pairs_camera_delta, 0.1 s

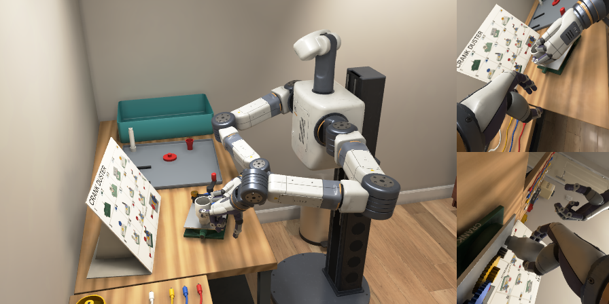R -76 178 1458, -95 26 17, -3 46 -89, 48, tips 15 17 124, 24 79 125, 7 79 125, -10 43 56, -22 42 51. L -1 227 1304, 2 89 46, 78 27 -57, 40, tips 15 -20 124, 23 -75 125, 6 -75 125, -10 -41 65, -22 -39 59. Base. Camera 926, -2 -89 -45

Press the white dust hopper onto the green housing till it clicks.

R: position x=+0 y=+5 z=+3 rotation rx=+0.1 ry=-0.1 rz=+0.1 grip=-15 thumb thumb_x=+1 thumb_y=+17 thumb_z=-3 index index_x=-1 index_y=-9 index_z=-1 middle middle_x=+0 middle_y=-9 middle_z=-2 ring ring_x=+0 ring_y=-1 ring_z=+0 little little_x=+0 little_y=+0 little_z=+0 | L: position x=+0 y=+0 z=+0 grip=+1 thumb thumb_x=+0 thumb_y=+0 thumb_z=+0 index index_x=+0 index_y=+0 index_z=+0 middle middle_x=+0 middle_y=+0 middle_z=+0 ring ring_x=+0 ring_y=+0 ring_z=+0 little little_x=+0 little_y=+0 little_z=-1 | base forward=+0 left=+0 turn_left=+0.0
